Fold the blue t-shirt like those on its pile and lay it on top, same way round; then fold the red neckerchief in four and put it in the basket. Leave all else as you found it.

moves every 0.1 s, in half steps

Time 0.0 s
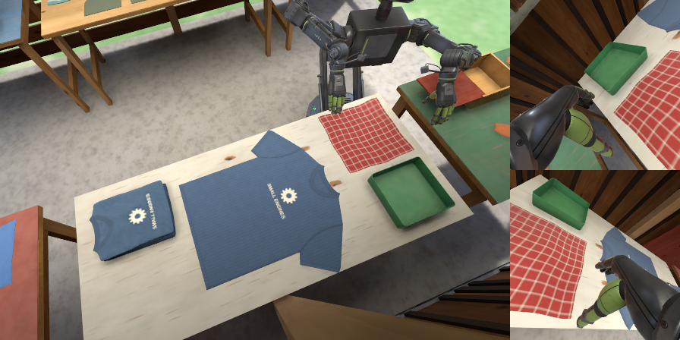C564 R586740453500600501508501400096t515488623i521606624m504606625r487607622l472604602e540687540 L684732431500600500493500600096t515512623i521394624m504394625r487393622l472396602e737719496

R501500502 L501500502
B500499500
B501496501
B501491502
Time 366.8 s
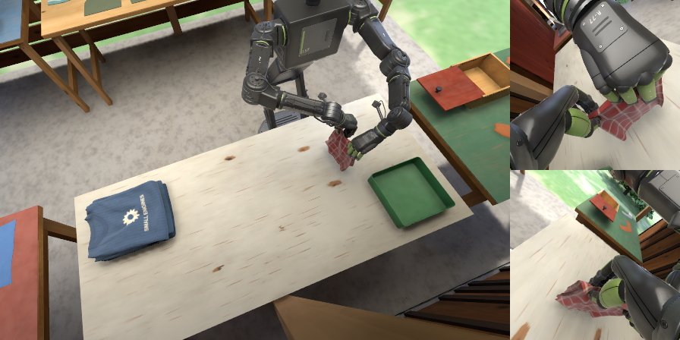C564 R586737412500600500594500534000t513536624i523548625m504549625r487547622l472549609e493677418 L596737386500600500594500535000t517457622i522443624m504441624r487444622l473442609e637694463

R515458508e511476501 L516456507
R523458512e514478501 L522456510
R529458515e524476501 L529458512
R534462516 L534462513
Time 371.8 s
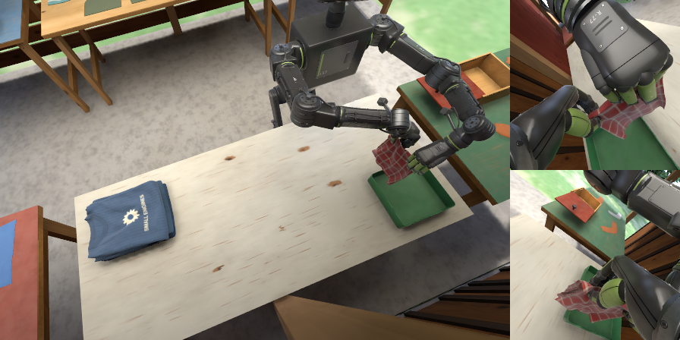C564 R631718386500600500594500534000t513536624i523548625m504549625r487547622l472549609e534666384 L640718360500600500594500534000t517457622i522443624m504441624r487444622l473442609e671686437

hold
hold
hold
hold
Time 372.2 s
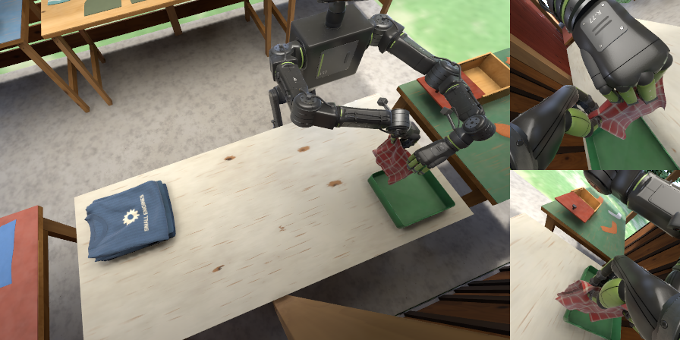C564 R631718386500600500594500534000t513536624i523548625m504549625r487547622l472549609e534666384 L641718359500600500594500534000t517457622i522443624m504441624r487444622l473442609e671686437

hold
hold
hold
hold
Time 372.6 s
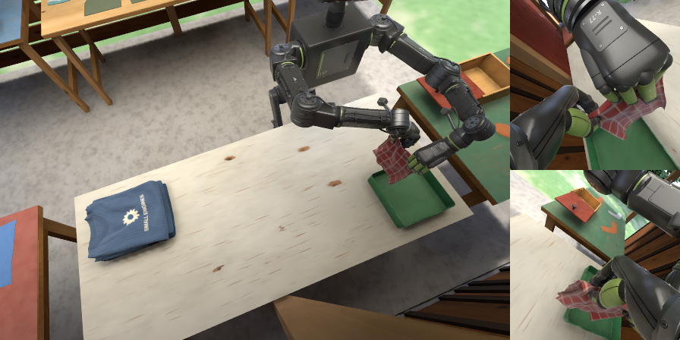C564 R631718386500600500594500534000t513536624i523548625m504549625r487547622l472549609e534666384 L641718359500600500594500534000t517457622i522443624m504441624r487444622l473442609e671686437

hold
hold
hold
hold
hold
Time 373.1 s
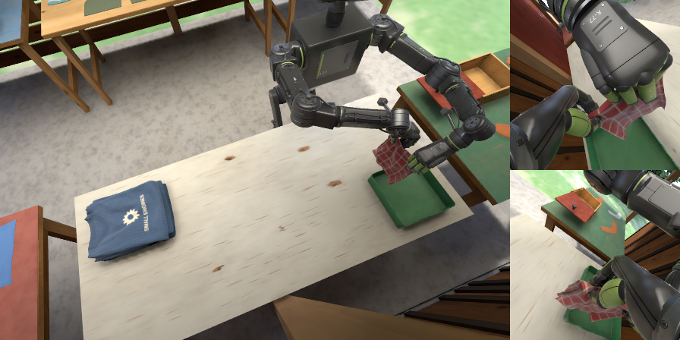C564 R631718386500600500594500534000t513536624i523548625m504549625r487547622l472549609e534666384 L641718359500600500594500534000t517457622i522443624m504441624r487444622l473442609e671686437

hold
hold
R507500499499500498500 L506500500499498498500
R515500496497502497500 L516500497496498498500
R526498491495502494500 L528498492493496498500
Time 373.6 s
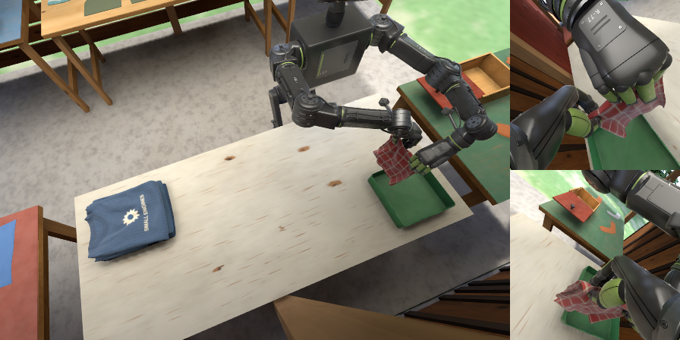C564 R633718385502600499594499533000t513536624i523548625m504549625r487547622l472549609e536666384 L643717359500600498594500535000t517457622i522443624m504441624r487444622l473442609e672686437

R535498489492504494500 L537496487492494496500
R538498486492504494500 L541496486492494496500
R540496485492504494500 L541498486493494495500
R541496486492504491500 L541498486492494494500
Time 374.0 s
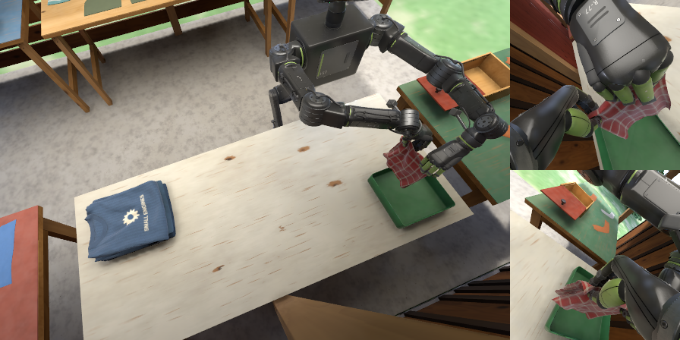C564 R643717381506600493595496531000t513536624i523548625m504549625r487547622l472549609e542667385 L652717355504600493592500540000t517457622i522443624m504441624r487444622l473442609e673685438

R539498488492504491500 L539496488490496495500
R538498486492504494500 L539496488490494495500
R540498485492504494500 L541498486490494495500
R540498485491504492500e534502513 L541498486490494495500
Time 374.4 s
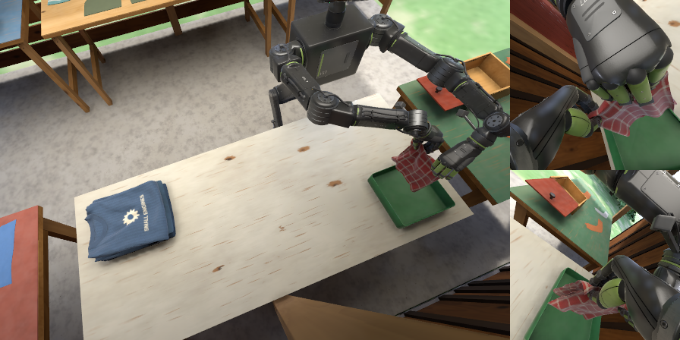C564 R652717377511599487595493529000t513536624i523548625m504549625r487547622l472549609e549668387 L662716352507599486590500544000t517457622i522443624m504441624r487444622l473442609e673683438

R540496485491504492500e533504514 L539498488492494496500
R540496485492504491500e534514513 L541498486492494496500
R540498485492504491500e534522513 L541498486490494495500
R540498485491504492500 L538496486492494494500
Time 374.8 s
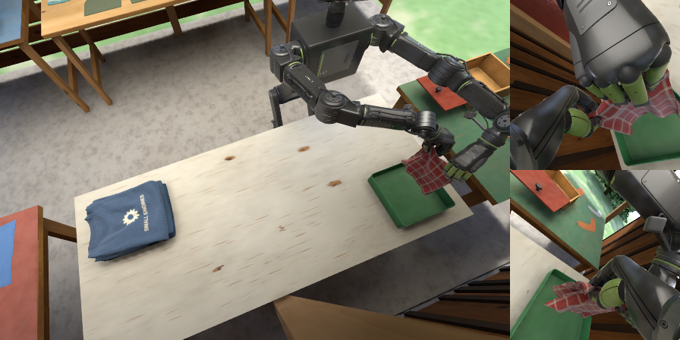C564 R661716374517597481596489527000t513536624i523548625m504549625r487547622l472549609e556671390 L671715348511597480588500548000t517457622i521443624m504441624r487444622l473442609e672682437

R537496487492504494500 L537496487492494494500
R528498490495502494500 L526498491493496495500
R518500493496502495500 L519500494495498497500
R509500498
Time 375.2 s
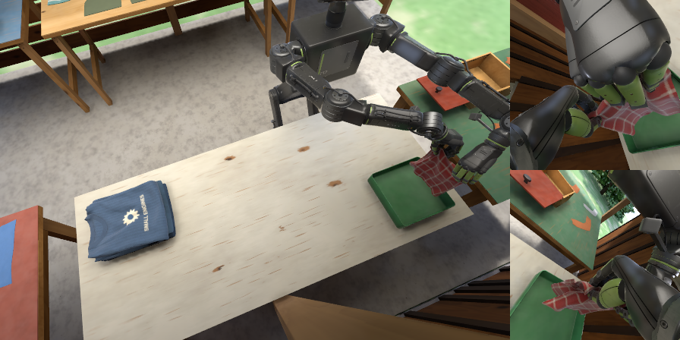C564 R667716371520595478596486526000t513536624i523548625m504549625r487548622l472549609e562673394 L677715345514596476587500550000t517457622i521443624m504441624r487444622l473442609e670680436

Rm500494497
R497498503499500498500 L497500503
hold
hold
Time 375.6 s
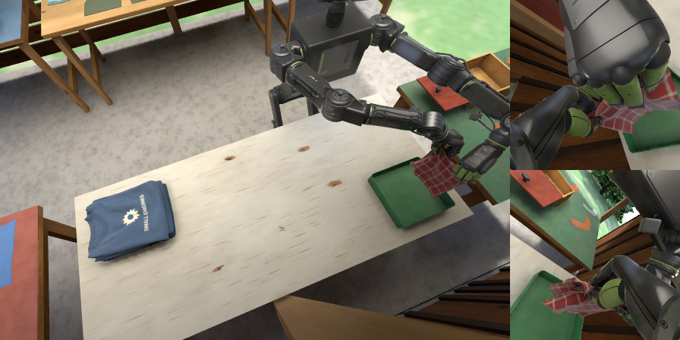C564 R667716371520595477596486526000t513536624i523548625m503549625r487548622l472549609e563673394 L677715345514596476587500550000t517457622i521443624m504441624r487444622l473442609e670680436

hold
hold
L496498501
hold
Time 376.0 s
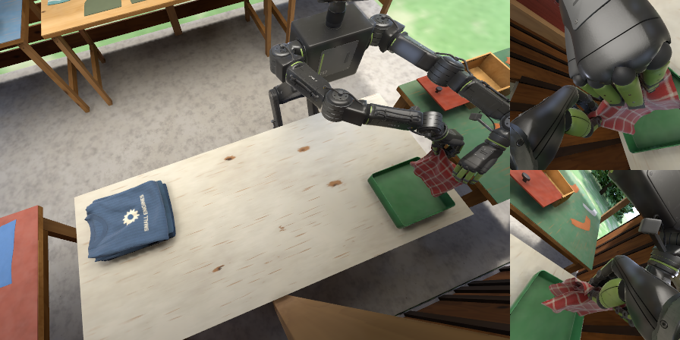C564 R667716371520595477596486526000t513536624i523548625m503549625r487548622l472549609e563673394 L677715345514596476587500550000t517457622i521443624m504441624r487444622l473442609e670680436

hold
hold
R497504503 L497504503
R497516503e500514500 L497516503e501514502
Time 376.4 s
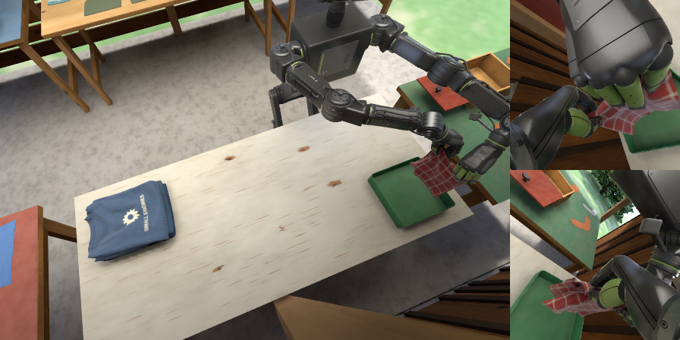C564 R667716371520595477596486526000t513536624i523548625m503549625r487548622l472549609e563673394 L677715345514596476587500550000t517457622i521443624m504441624r487444622l473442609e670680436

R497532503e500530500 L497534503e501530502
R497546503e500544500 L497548503e500542500
R497546503e501546502 L498546501e499546498
R497546503e501546502 L498544501e499546498
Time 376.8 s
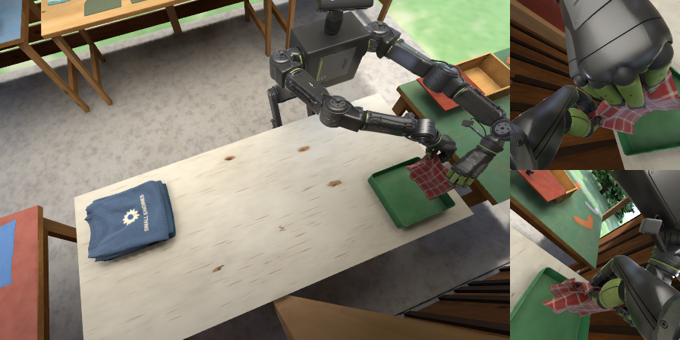C564 R667726371520595477596486526000t513536624i523548625m503549625r487548622l472549609e562681394 L677725345514596476587500550000t517457622i521443624m504441624r487444622l473442609e670688436

R498544501e501546502 L497544503e499544498
R498538501e501542502 L497540503e499540498
R497524503e501532502 L498526501e495532497
R497510503
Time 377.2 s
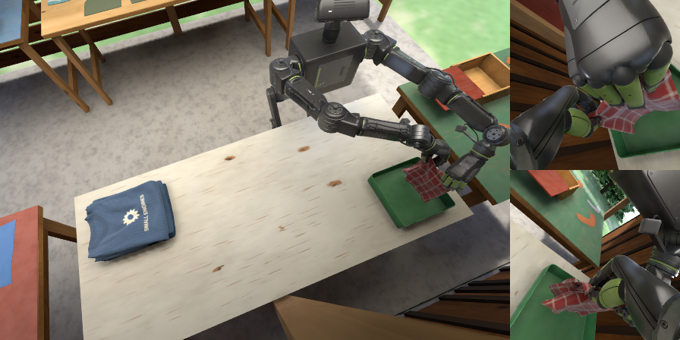C564 R667734371520595477596486526000t513536624i523548625m503549625r487548622l472549609e563690394 L677733345514596476587500550000t517457622i521443624m504441624r487444622l473442609e670697436

hold
hold
hold
hold
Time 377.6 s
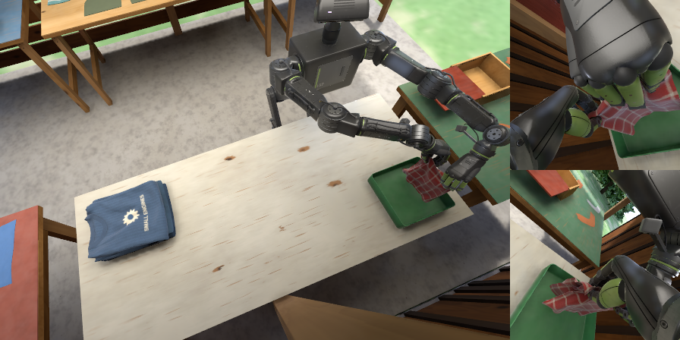C564 R667733371520595477596486526000t513536624i523548625m503549625r487548622l472549609e563691394 L677732345514596476587500550000t517457622i521443624m504441624r487444622l473442609e670697435

hold
hold
hold
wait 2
R503500503 L501500504
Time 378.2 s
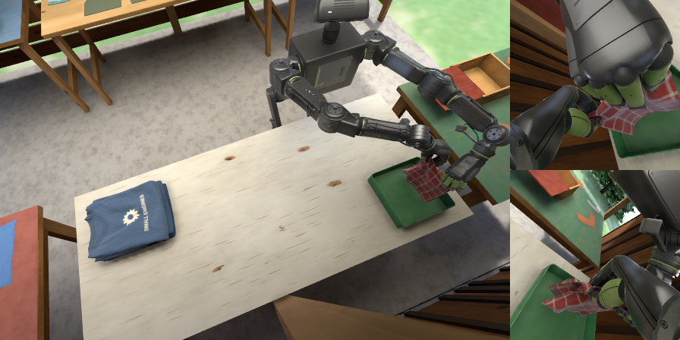C564 R667733371520595477596486526000t513536624i523548625m503549625r487547622l472549609e563691394 L677732345514596476587500550000t517457622i521443624m504441624r487444622l473442609e670697435

R507500505499500498500 L507502505
R512502508499500496500 L512502508500500497500
R515502508500500494500 L515502508500500494500
R519504510499500493500 L520506512502498493500
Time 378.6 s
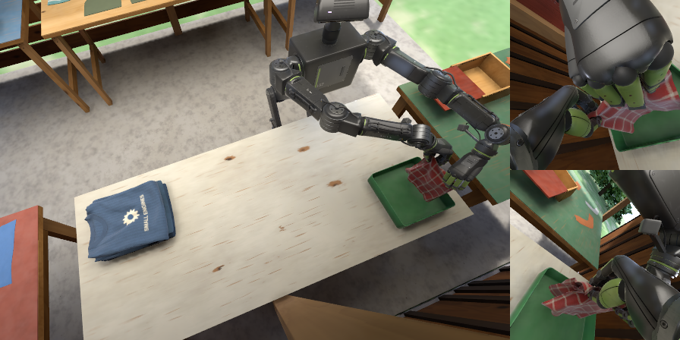C564 R671733373523595477595483526000t513536624i523548625m503549625r487547622l472549609e565692395 L680733347516596477587497550000t517457622i521443624m504441624r487444622l473442609e670697436

R523508512499500493500 L523508512502498493500
R526514512499500493500 L527514514504500492500
R527516511499502493500 L527518514504500492500
R522520510502502493500 L522522510504500492500
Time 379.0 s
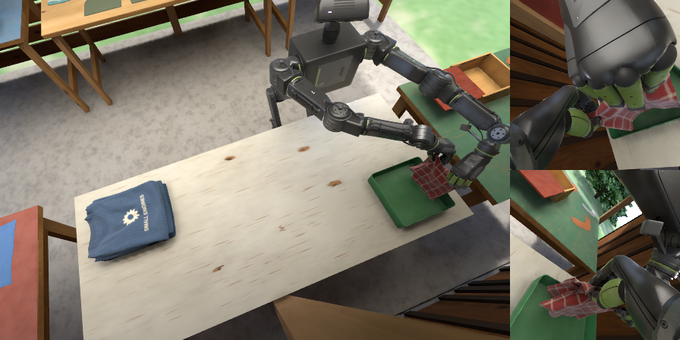C564 R677736375528593477594478525000t513536624i523548625m503549625r487547622l472549609e569695398 L687736349522595479586491550000t517457622i521443624m504441624r487444622l473442609e671697437

R514526507500500494500 L515524508505500493500
R496524501 L496524501
R478522495500500500500 L476522494
R464518488 L465520490497500500500
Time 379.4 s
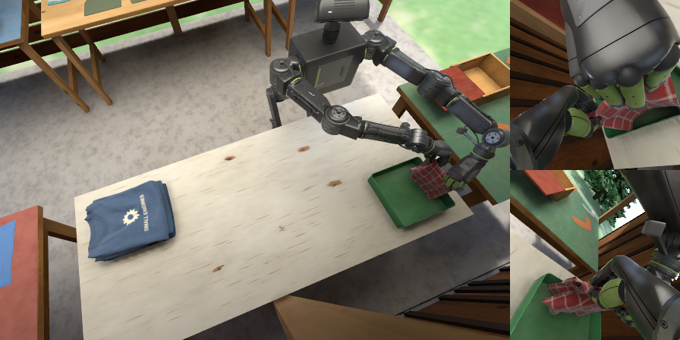C564 R676742375529593477594477526000t513536624i523548625m503549625r487547622l472549609e568699397 L685741349524595481586489550000t517457622i521443624m504441624r487444622l473442609e671699436

R461518488498500501500 L461518488
R463520490498500504500 L463520490497500503500
R467522492500500506500 L465520490498500504500
R469522492500500506500 L469522492498500504500
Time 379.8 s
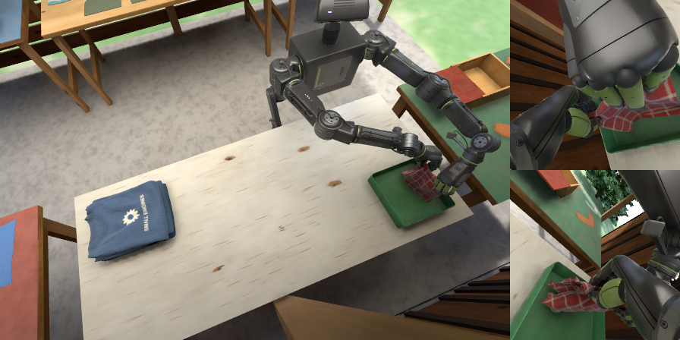C564 R669746372526594477595480526000t513536624i523548625m503549625r487547622l472549609e561700392 L678745346522595479586491550000t517457622i521443624m504441624r487444622l473442609e672703437

R469522492500500506500 L468522490
R469524492498500504500 L469526492497500503500
R472526492498500504500e481520490 L472524492
R474526491498500504500e484528493 L475526492500500503500e490508495
